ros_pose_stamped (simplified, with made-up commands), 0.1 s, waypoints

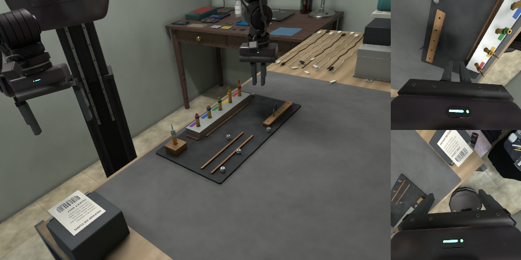R 461 -52 220, 16 7 -99, -16 -98 -10, 110. L 299 528 106, 0 0 -100, -67 -75 1, 17. Base. Camera 1133 91 539, -82 20 -54, 31 94 -13
right_pose: {position: {x: 0.4609, y: -0.0519, z: 0.2204}, orientation: {x: -0.993, y: 0.085, z: -0.075, w: 0.042}}
right_gripper: {position: 0.1100}
left_pose: {position: {x: 0.2987, y: 0.5280, z: 0.1062}, orientation: {x: 0.934, y: -0.357, z: -0.001, w: 0.003}}
left_gripper: {position: 0.0165}
base: {forward: 0.0000, left: 0.0000, turn_left: 0.000}

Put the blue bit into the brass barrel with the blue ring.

right_pose: {position: {x: 0.4601, y: -0.0528, z: 0.2206}, orientation: {x: -0.993, y: 0.083, z: -0.070, w: 0.037}}
left_pose: {position: {x: 0.3320, y: 0.5478, z: 0.0840}, orientation: {x: 0.926, y: -0.379, z: -0.001, w: -0.001}}
base: {forward: -0.0001, left: -0.0002, turn_left: 0.000}
